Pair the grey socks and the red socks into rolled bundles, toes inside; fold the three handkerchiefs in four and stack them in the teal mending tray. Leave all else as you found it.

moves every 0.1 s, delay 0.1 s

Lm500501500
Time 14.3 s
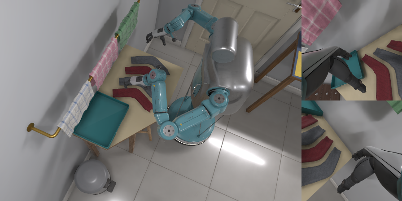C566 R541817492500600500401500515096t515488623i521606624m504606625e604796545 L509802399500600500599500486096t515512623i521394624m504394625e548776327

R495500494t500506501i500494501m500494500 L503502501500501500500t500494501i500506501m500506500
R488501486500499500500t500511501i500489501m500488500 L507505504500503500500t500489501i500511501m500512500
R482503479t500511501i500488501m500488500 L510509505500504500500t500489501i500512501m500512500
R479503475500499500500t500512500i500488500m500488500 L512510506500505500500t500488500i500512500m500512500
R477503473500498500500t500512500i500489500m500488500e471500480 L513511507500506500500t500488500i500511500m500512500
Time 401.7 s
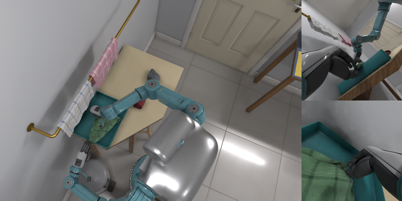C566 R450850369500600500418500557009t515535625i521559626m504559625e533798393 L443843321528543586487590459018t515469624i521436625m504436625e480833233

R502500498t500505500i500494500m500495500 Lt500496500i500504500m500505500
R502500499t500506500i500493499m500494500 Lt500496500i500504500m500505500
Rt500507499i500493498m500494499 Lt500495500i500504500m500505500
R501500499m500494499 Lt500495500i500504500m500505500
R500500499t500505498i499495499m500498499 Lt500495500i500505500m500505500
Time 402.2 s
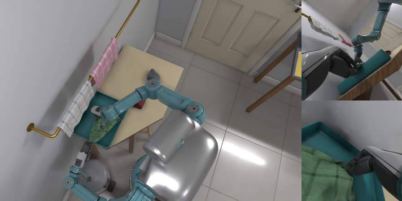C566 R451850369500600500418500557000t515540626i522553626m504553626e534798394 L443843321528542586487591460006t515464625i521441625m504444625e480833234

Rt501509497i499493498m500497499 Lt500495500i500505500m500505500
Rt501514495i499491496m501496497 Lt500495500i500505500m500505500
Rt501516495i499490497 Lt500494500i500505500m500506500
Li500507499
Lm500502499
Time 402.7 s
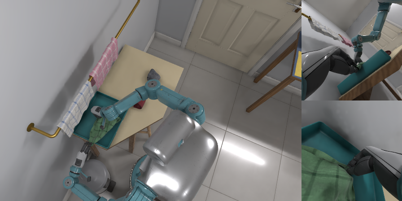C566 R451850369500600500418500557000t514540625i522551626m504551625e534798394 L443843321528542586487591460000t516460626i522446626m504450626e480833234

Rt502514495 Lt500490497i499508497m501504498
Lt500485495i498510496m501505497
Lt501482494i498512495m501506497
hold
hold
R501497500 L500498500499498500500
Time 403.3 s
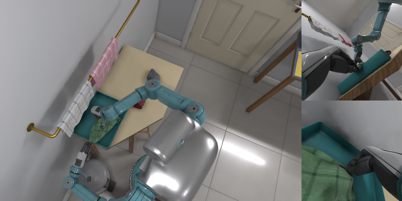C566 R451850369500600500418500557000t514541625i522551626m505552625e534798394 L443843321528542586487591460000t515459626i521446627m504452626e480833234

R501494500500499501500 L500497500497496500500t501484495
R501492501500499502500 L501495500496494501500
R501491501500499503500 L501494500496493501500
R502490501500499503500 L500494500496492501500e509500485
R502489501500499503500 L501493500497492500500e509499485
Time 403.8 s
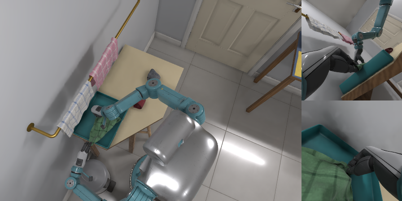C566 R451847369497600500417498556000t514541625i522550626m505552625e535797395 L443842321521547586489588455000t516458626i522446627m504452626e484834229

R501488500 L501493500496492500500
R501488500500499502500 L501493500496492501500
R502490500500499503500 L501493500496492501500
R502491501 L501493500497493501500
R501492501500500502500 L501494500497494500500
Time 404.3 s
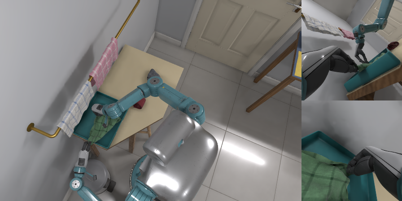C566 R452841369492600500417494555000t514541625i522550626m505552625e537796398 L443838321508553584496585447000t516458626i522446627m504452626e488833222

R500493501500500502500 L500496501498495500500
R500496500 L501498501499497500500
L500499500
R500500500
hold
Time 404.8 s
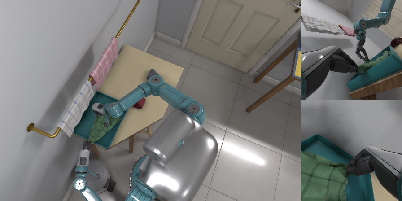C566 R452838369490600500417491555000t514541625i522550626m505552625e537795399 L443836321501556583499583444000t516458626i522446627m504453626e489832219

hold
hold
Le506505507
Le510508512
R501498500500499501500 L501499501497497500500e510505506
R502495500 L500495502493491499500
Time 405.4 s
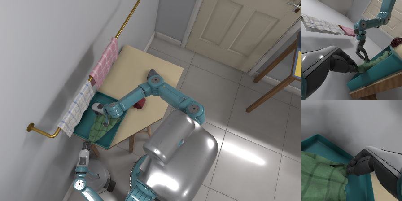C566 R452838369490600500417492555000t514541625i522550626m505552625e537795399 L442836321501556583499583444000t516458626i522446627m504453626e491834221

R503492500501499502500 L500492502490487498500
R504491500501498503500 L500491502490486497500
R504491500500498503500 L500491502491486497500e493490483
R504491500500499502500 L501490503491487497500e500499497
R503491500500499502500 L500489503491487496500e510510514
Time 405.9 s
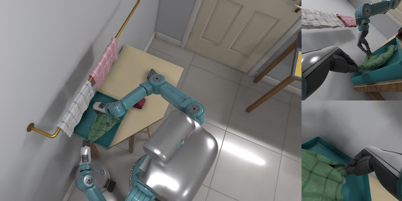C566 R453834369486599501416488552000t514541625i522550626m505552625e540794401 L442833322487568572515573433000t516459626i522446627m504453626e490830214

R503491500501498502500 L498490503491486496500e516517527
R503491500501498503500 L498491503491485495500
R503491501 L498492503491485494500
R503491501500499502500 L497492502492486494500
R503491500500499503500 L497492502492486494500
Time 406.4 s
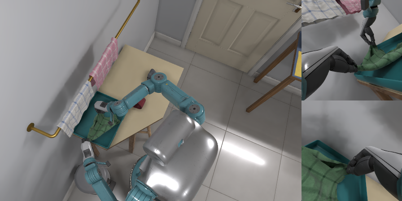C566 R455830369482598502415484550000t514541625i522550626m505552625e542793403 L441829323477580556537560429000t516459626i522446626m505453625e497837227

R504491500500498503500e504495505 L498491503492486494500
R504492500500498502500e504494505 L498491503492487493500e488501528
R503491500501499502500 L498491503493487493500e479497520
R503491500501499503500 L497491502493487493500e476495518
R504490501500499503500 L498491502494487492500e475493520
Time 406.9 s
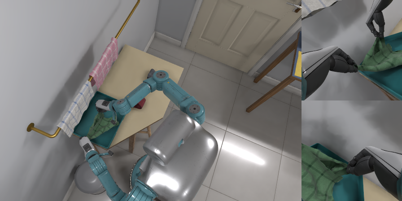C566 R457825369478597502415480548000t514541625i522550625m505552625e544791405 L440824324476589538560544434000t516459626i522446626m505454625e494839242

R505489501500498503500 L500489502495487492500e474491520
R505487499500498503500 L501487501495488493500e473490519
R506484499500499503500 L502484500496489495500e473488518
R507482499500499503500 L504482500497490496500e474486517
R508481499500498504500 L506480500497491496500e474484517
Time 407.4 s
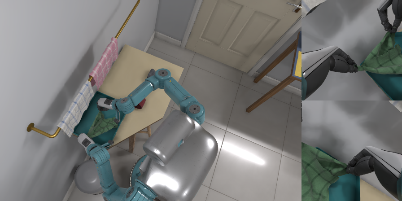C566 R459818369472596502415474546000t514540625i522550625m505552625e546789408 L440818324480595525579530446000t516459626i522446626m505454625e481835253

R508482500 L506482500498492496500e477484516
R506486500500499502500 L504485499499493497500e482487513
R504489499501499502500 L506482507501498500500e464474499
R504490499501500502500 L507483509501500500500e431441473
R505488499500500502500 L503490497498495497500e423417460
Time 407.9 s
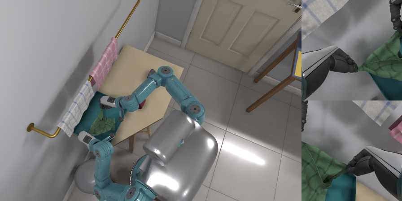C566 R462810369467594502415470543000t514540625i522550625m505552625e549786410 L443809325482596520586526456000t516459626i522446626m505454625e467825259

R506484499500499503500 L501491490497490494500e441413473
R508480499500498504500 L503484493498490495500e462421490
R508479500500499503500 L505479497499492496500e476432499
R507479500500499503500 L505479498500494496500e486445502
R505480499 L504479498500495497500e492458503
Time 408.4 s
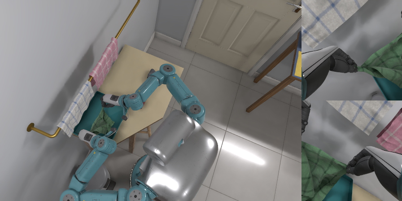C566 R465801368462592501416465542000t514540625i522550625m505552625e551783412 L446801323484598515592520467000t516459626i522446626m505454625e440785249

R504480500499500501500 L504479499501497499500e496467503
R504480500 L505479499e498473502
R504480500 L504480499501500500500e499476500
R503479500 L504480499501500500500e500476499
R503480500500500501500 L504480500502500500500e501475498
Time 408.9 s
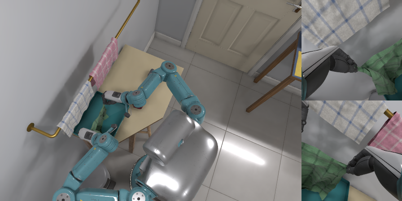C566 R468790368460592500417464542000t514540625i522550625m505552625e551778413 L448790322485598516594519472000t516459626i522446626m505454625e437768250

R503480500 L504479499e501475497
R503480500 L503480499502500500500e503475497
R503480500499500500500 L503480499e504474496
R503483500 L503483499e504479498
L502491500501500500500e502489498
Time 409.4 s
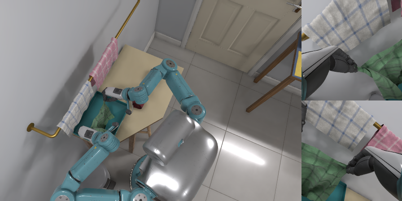C566 R469780368459591500417463542000t514540625i522550625m505552625e550772413 L450780322485597519594520472000t516459626i522446626m505454625e438754249

R500498501 Le500499499
hold
hold
hold
R500500500
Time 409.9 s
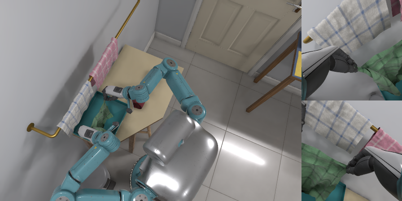C566 R470777368459591500417463542000t514540625i522550625m505552625e550770413 L450777322485597520594520472000t516459626i522446626m505454625e439752248

hold
hold
hold
hold
hold
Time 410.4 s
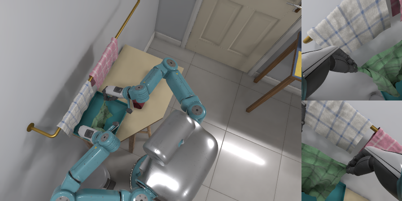C566 R470777368459591500417463542000t514540625i522550625m505552625e550770413 L450777322485597519594520472000t516459626i522446626m505454625e439752248

hold
hold
hold
hold
hold
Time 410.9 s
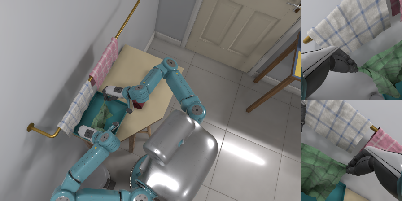C566 R470777368459591500417463542000t514540625i522550625m505552625e550770413 L450777322485597519594520472000t516459626i522446626m505454625e439752248

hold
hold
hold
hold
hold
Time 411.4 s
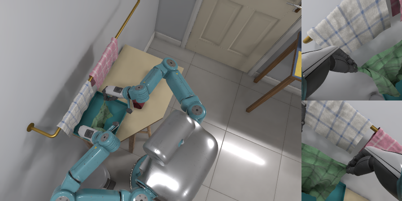C566 R470777368459591500417463542000t514540625i522550625m505552625e550770413 L450777322485597519594520472000t516459626i522446626m505454625e439752248

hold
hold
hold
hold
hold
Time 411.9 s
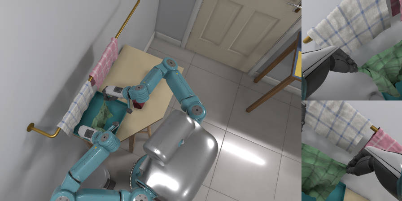C566 R470778368459591500417463542000t514540625i522550625m505552625e550770413 L450777322485597519594520472000t516459626i522446626m505454625e439752248

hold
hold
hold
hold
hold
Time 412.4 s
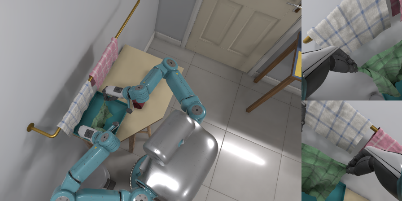C566 R470778368459591500417463542000t514540625i522550625m505552625e550770413 L450777322485597519594520472000t516459626i522446626m505454625e439752248

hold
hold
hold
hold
L500500499501507500500e501498486
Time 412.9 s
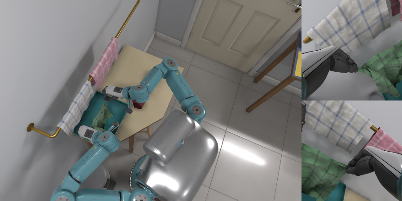C566 R470778368459591500417463542000t514540625i522550625m505552625e550770413 L450777322485597519594520472000t516459626i522446626m505454625e439752248

R500501500 L500501498503514500500
R501501499 L500502497504516500500
R501502499 L501502498504516500500
R501502500 L501502499504516500500
R501502499 L501501499504515500500
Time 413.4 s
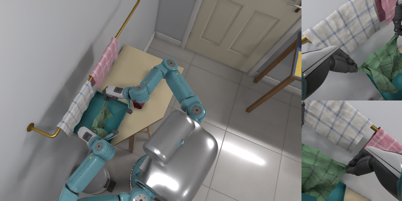C566 R470778368459591500417463542000t514540625i522550625m505552625e550771413 L451778321491596527585522452000t516459626i522446626m505454625e439755237

R502502499 L500502499505514500500
R502502499 L501502499505514500500
R502502499 L501502499506513501500
R501502499 L501502498506513501500
R501503499 L500503498506512501500
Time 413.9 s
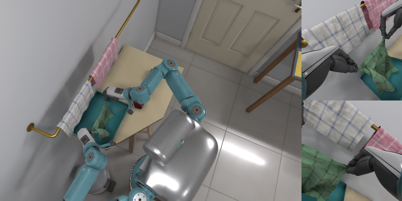C566 R471779367459591500417463542000t514540625i522550625m505552625e550771414 L451779321498593537570528434000t516459626i522446626m505453625e441762223

R502503499 L500503498507512501500
L501502499507512502500
R501502500 L501502499507512502500
R501502499 L501503499508511502500
R502502499 L500503498508511502500
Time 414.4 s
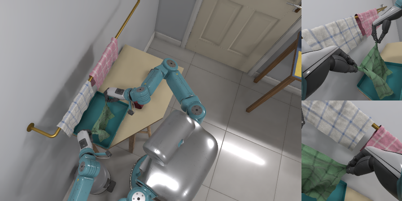C566 R472780367459591500417463542000t514540625i522550625m505552625e551772414 L452780321505588548553539425000t515459626i522446626m504453626e446766211

R502502499 L501503498509510503500
R501502500 L501502499509510503500
L501502499509509503500
R500501500 L500502498510509504500
L501503498510509506500
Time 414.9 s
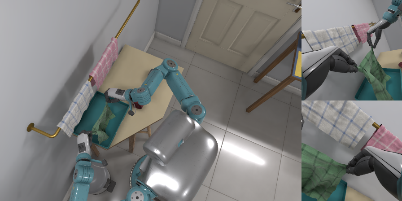C566 R472781367459591500417463542000t514540625i522550625m505552625e551773414 L453781321510579560537553424000t515459626i522446626m504453626e452769202

L501502499510508507500
L500502499511507507500
L500502499511507507500
L500501499510506507500e503497496
L499500500509504507500
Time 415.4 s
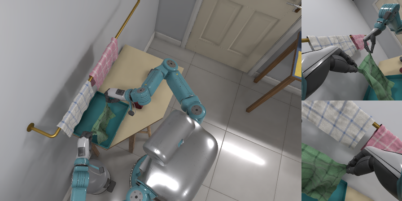C566 R472781367459591500417463542000t514540625i522550625m505552625e551773414 L453782320510567573519571432000t515459626i522446626m504453626e456770197

R501500500 L500501499509504507500
L501503498510504508500
L501502498511505510500
L501503499510505513500
L501502500508504517500
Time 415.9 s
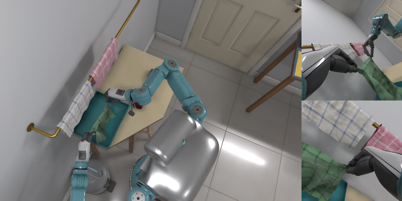C566 R473781367459591500417463542000t514540625i522550625m505552625e552772414 L453782320506554584503584446000t515459626i522447626m504453626e457768197

L502501500506503522500
L503500500505502527500
L503500500503502531500
L503501500502503533500
L502501500501503534500
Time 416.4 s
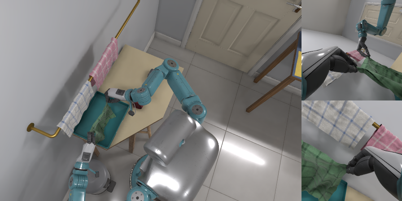C566 R472781367459591500417463542000t514540625i522550625m505552625e552772414 L453782320488544589461581455000t515459626i522447626m504453625e456769197

L502502500501503535500
L502502500502503535500
L502502500502503535500
L501502500501503534500
L501502499501503534500
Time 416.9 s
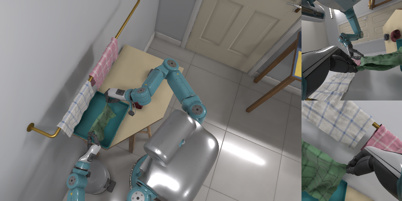C566 R472781367459591500417463542000t514540625i522550625m505552625e552772414 L453782320470526592418543462000t515459626i522447626m505453625e456768197

L501503499502503534500
L500503500502504534500i499512496
L500503500502504534500
L499503500502504535500
L499503500502504535500
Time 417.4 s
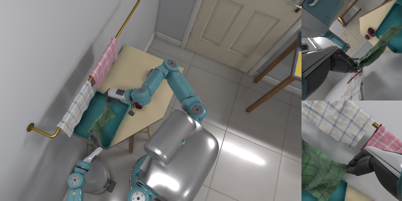C566 R472781367459591500417463542000t514540625i522550625m505552625e552772414 L454783320468500595406487468000t515460626i522449626m505453625e456767197

L499502500502504534500t501482494
L499502499502504533500
L498502499501505534500
L497502500501505534500
L497502500502505534500e498495499
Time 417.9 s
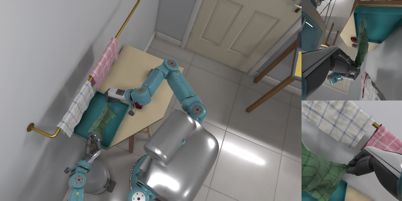C566 R472781367459591500417463542000t514540625i522550625m505552625e552772414 L453783320483479596429435474000t514460626i522450626m505453625e456767197

L497501500502505534500
L497499500501505535500
L497499500501505535500
L498500500501506534500
L497500500501506534500
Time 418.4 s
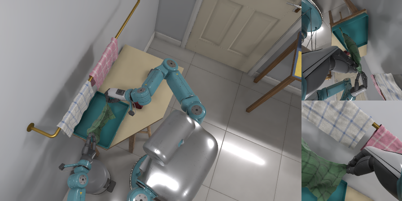C566 R473781367459591500417463542000t514540625i522550625m505552625e551773414 L453783320508472596477406475000t514459626i522451625m504453626e456765197

L496500500501506534500
L497499500501506534500
R500500500 L497498500501506534500
L498497500500506534500
L498497500500506534500
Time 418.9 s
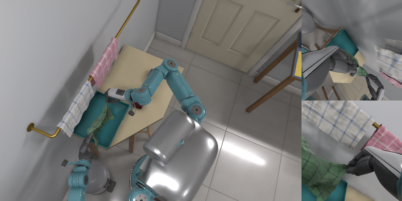C566 R472781367459591500417463542000t514540625i522550625m505552625e551773414 L452783320534483592533410471000t513459626i522451625m504452626e456765197

L498497501500506534500
L498498501499506533500
L499498500498506532500
L499497500496506530500
L500496501493506527500e496492504
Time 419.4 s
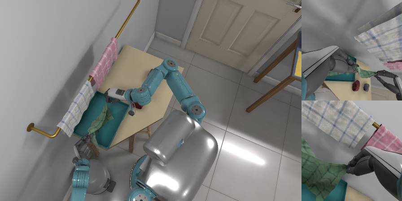C566 R472781367459591500417463542000t514540625i522550625m505552625e551773414 L452783320547509588575444465000t513459626i522451625m504451626e456764197

L500496501490505525500
L500496501489504523500
L501496501487504522500
L502496502486504521500
L502496502486504520500
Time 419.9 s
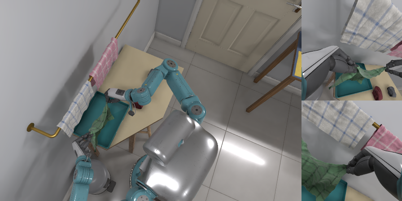C566 R472781367459591500417463542000t514540625i522550625m505552625e551773414 L452782320543545578590475465000t512459626i522451625m504451626e454760201

L502497502486505520500
L502497502486505519500
L502497502485505519500e492479519
L502497503485504519500
L502497503485505518500
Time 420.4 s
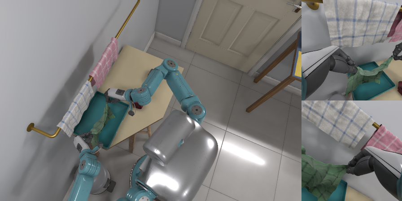C566 R472781367459591500417463542000t514540625i522550625m505552625e551773414 L453781320527576559592499460000t512459626i522451625m504451626e449752209

L502498503485505518500
L502498503484505517500
L503499502486504514500
L502499501492502508500
hold
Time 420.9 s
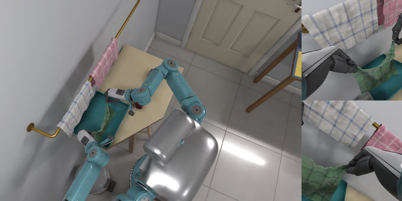C566 R472781367459591500417463542000t514540625i522550625m505552625e551773414 L453781321505593537586514451000t512459626i522451625m504451626e446742221

hold
hold
hold
hold
hold
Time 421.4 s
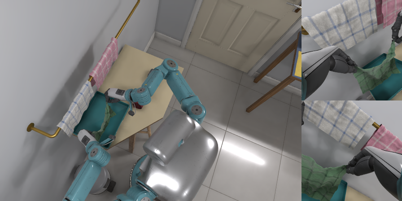C566 R472781367459591500417463542000t514540625i522550625m505552625e551773414 L453781321504593536586515451000t512459626i522451625m504451626e446741222

hold
hold
hold
hold
hold
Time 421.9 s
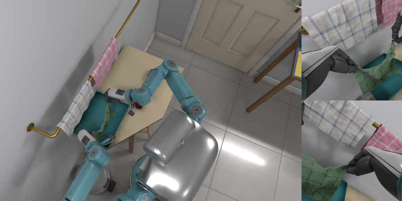C566 R472781367459591500417463542000t514540625i522550625m505552625e551773414 L453781321505593536586515451000t512459626i522451625m504451626e446741222

hold
hold
hold
hold
hold
hold
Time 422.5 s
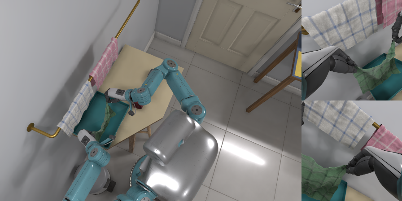C566 R472781367459591500417463542000t514540625i522550625m505552625e551773414 L453781321505593536586515451000t512459626i522451625m504451626e446741222

R500501501 L500501500
R500501502 L499502500
R500502504 L499503500501499501500
R500503504499500500500 L498502499
R500503504 L499503499502499500500
R501503504499499499500 L499503499502499500500
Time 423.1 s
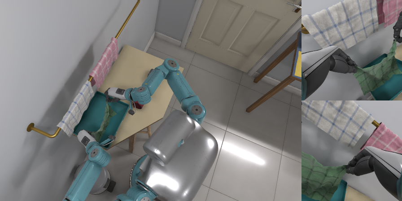C566 R472782368459591499417464543000t514540625i522550625m505552625e552773414 L452782321503593537587516452000t512459626i522451625m504451626e446741222

R500503505499499499500 L498503499
R500503506499500499500 L498503499501499501500e501499497
R500503506499500500500 L498503499502499501500
R501503504498500500500 L499503499
R501502504 L499503500501499500500
